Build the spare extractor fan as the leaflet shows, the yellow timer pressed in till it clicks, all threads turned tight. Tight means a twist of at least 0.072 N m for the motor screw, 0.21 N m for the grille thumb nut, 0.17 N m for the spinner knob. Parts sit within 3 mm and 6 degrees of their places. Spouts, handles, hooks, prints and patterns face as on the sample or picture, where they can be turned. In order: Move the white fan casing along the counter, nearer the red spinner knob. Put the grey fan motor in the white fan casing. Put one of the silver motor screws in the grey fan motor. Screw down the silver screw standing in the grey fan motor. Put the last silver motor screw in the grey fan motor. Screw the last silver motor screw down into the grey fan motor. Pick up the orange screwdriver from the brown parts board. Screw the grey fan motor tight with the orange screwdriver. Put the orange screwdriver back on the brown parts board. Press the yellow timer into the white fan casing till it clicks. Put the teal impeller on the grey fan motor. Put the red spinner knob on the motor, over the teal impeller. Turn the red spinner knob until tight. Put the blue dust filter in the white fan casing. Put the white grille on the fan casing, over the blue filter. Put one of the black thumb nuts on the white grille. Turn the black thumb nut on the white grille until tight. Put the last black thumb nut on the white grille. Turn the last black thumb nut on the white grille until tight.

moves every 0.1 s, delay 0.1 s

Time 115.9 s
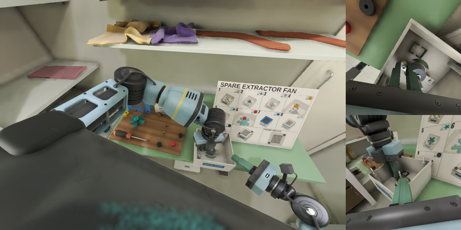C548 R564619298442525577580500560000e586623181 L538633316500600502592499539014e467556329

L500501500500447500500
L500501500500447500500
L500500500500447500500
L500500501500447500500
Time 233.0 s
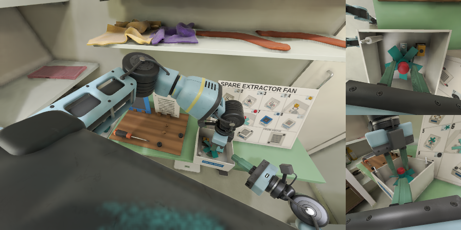C548 R564619298442524578580499560000e586623181 L549624315500600502524498597036e478544326

L500500500500449500500
L500500500500449500500e502495499
L501500500500449500500
L501500500500449500500
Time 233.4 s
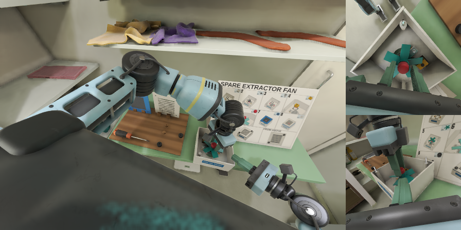C548 R564619298442524578580499560000e586623181 L549624315500600502449498586036e478543325

L500500501500449500500
L500500501500449500500
L500500500500449500500
L501501500500449499500e502494499
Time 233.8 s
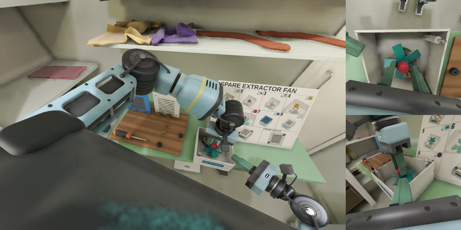C548 R564619298442524578580499560000e586623180 L549624315500600502403500526036e479542325

L501501500500450499500
L500500500500449500500
L500500500500451500500
L500500500499458500500
